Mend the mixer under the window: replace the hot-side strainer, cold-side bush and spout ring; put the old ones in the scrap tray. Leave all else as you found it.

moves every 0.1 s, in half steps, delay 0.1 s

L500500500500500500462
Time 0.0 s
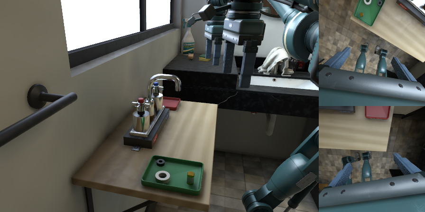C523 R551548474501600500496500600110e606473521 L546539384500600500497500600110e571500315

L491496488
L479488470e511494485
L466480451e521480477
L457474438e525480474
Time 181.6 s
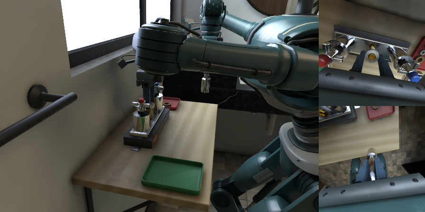C523 R545555462501600500524500597017e559506536 L495577434501600499525500597035e502518360

L498544499
L498536499
L498526500
L498514500
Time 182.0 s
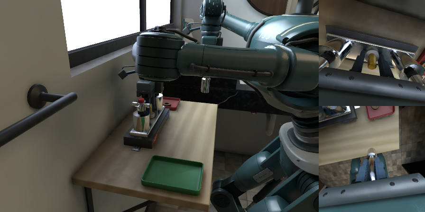C523 R545555462501600500524500597017e559506536 L495587434501600499525500597035e502521360

hold
hold
L498506499
L498502499500500500511
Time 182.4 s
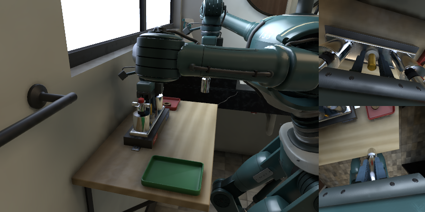C523 R545555462501600500524500597017e559506536 L495587434501600499525500597035e502521360

hold
hold
hold
L500496502
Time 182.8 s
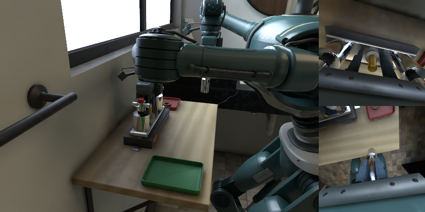C523 R545555462501600500524500597017e559506536 L494587434501600499525501597046e502521360

L500476502
L502448500
L502420500
L501402498
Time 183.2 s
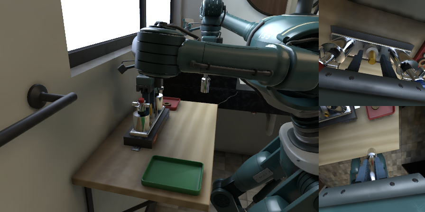C523 R545555462501600500524500597017e559506536 L494580434501600499525500597046e502519360

L502394491
R498500499 L503398479
R483498490 L505424450e518462455
R462496478 L507454418e523478423
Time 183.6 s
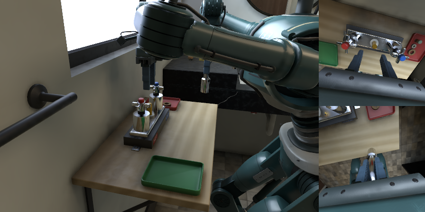C523 R545555462501600500524500597017e559506536 L495558431501600499525500597046e504509358

R440494465 L509480397e527498405
R426492458 L511494391e534510400
R417492454 L511498391e540516400
R415492452 L511498391e547518405
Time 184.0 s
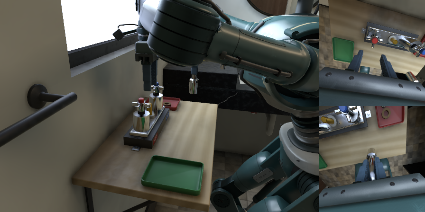C523 R531554454501600500524500597017e552506528 L497554408501600499525500597046e510508338

R412492451 L510500395e553518412
R412490451 L510500401
R412490451 L509498424
R415492452 L507498449
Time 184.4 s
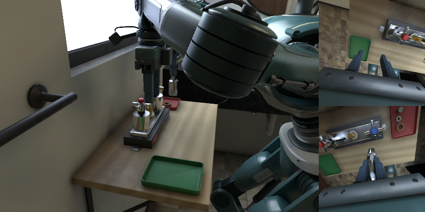C523 R512553444501600500524500597017e542505514 L499553386501600500525500597046e521512319

R422494457 L502500475
R432498463 L500500492
R453508476
R476518487
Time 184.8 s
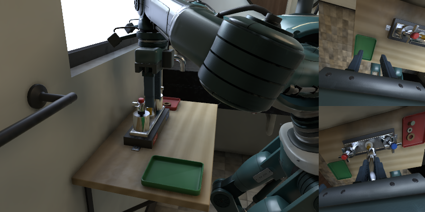C523 R496552435501600500524499597017e536506499 L499553381501600499525500597046e526514313

R492514494
R498504499
hold
hold
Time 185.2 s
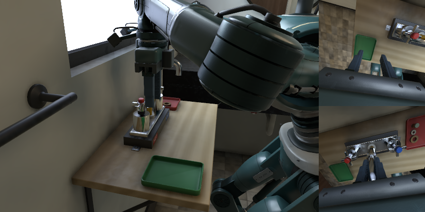C523 R494555434501600500524500597017e535507497 L499553381501600499525500597046e526514313

R500506500
R502512500
R502518500
R500520500500500498500
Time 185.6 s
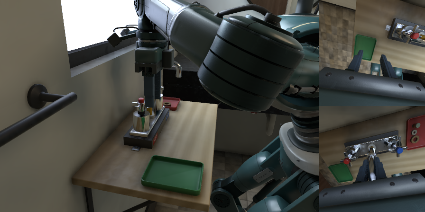C523 R494556434500600500524500597017e535508497 L499553382501600499525500597046e526514314

R500512500
hold
hold
hold
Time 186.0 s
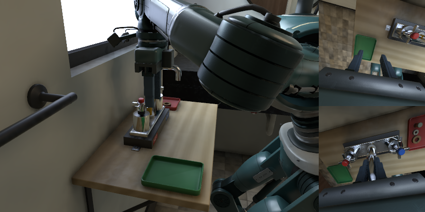C523 R494559434501600500524500597017e534510497 L499553382501600499525500597046e525514314

hold
hold
R502498500
hold
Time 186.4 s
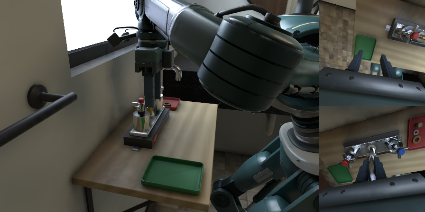C523 R494559434501600500524500597017e534510497 L499553382501600499525500597046e525514314

hold
R502516500 L500500500
R502532500
R500538500
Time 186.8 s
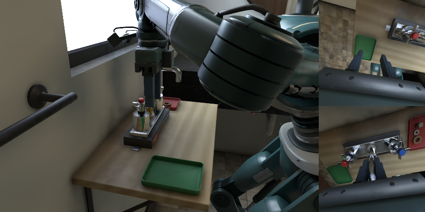C523 R494561434500600500524500597017e534510497 L499553382501600499525500597046e525514314

R500536500e499512502
R500532500
R502526500
R502532500
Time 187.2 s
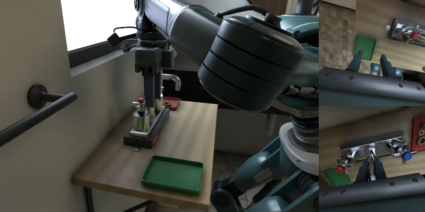C523 R494567434501600500524500597017e534513498 L499553382501600499525501597046e525514314

R500540500
R500542500
hold
R502540500500500498500
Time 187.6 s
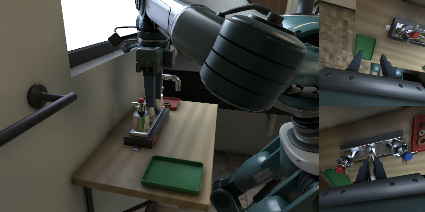C523 R494567434501600500525500597017e534513498 L500553381501600499525501597046e525514314

hold
hold
R502528501
R502514501
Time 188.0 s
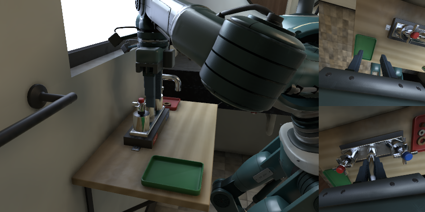C523 R494567434501600500525500597017e534513497 L500553382501600499525501597046e525514314

R502504501
R502494500
hold
R502492500
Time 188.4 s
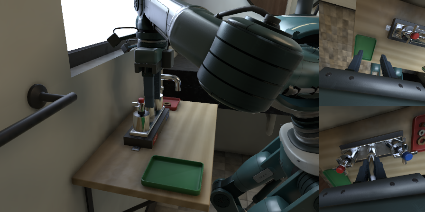C523 R494567434501600500525500597017e534513498 L499553382501600499525500597046e525514314

hold
hold
R502496501
R502498501500500500520
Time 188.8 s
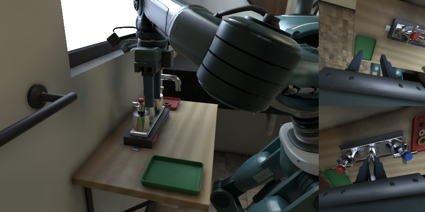C523 R494567434501600500525500597017e534513498 L499553382501600499525500597046e525514314

hold
hold
hold
R500500500
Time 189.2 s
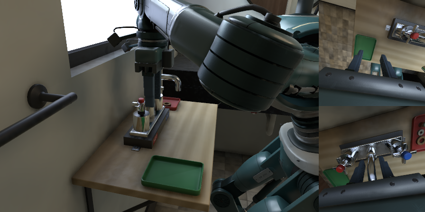C523 R494567434501600500525500597037e534513498 L499553382501600499525501597046e525514314

R500480500
R500456500
R502432500
R501414498
